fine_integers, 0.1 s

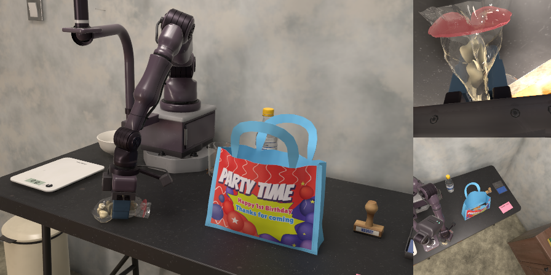R 101 -420 16, -9 -8 -99, 68 -73 -1, 14. Camera 762 -1182 504, -47 83 -29, 87 50 2
10114,-41953,1621,28827,11347,-1781,1423

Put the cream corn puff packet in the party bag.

10247,-41902,3021,28823,11349,-1766,1023
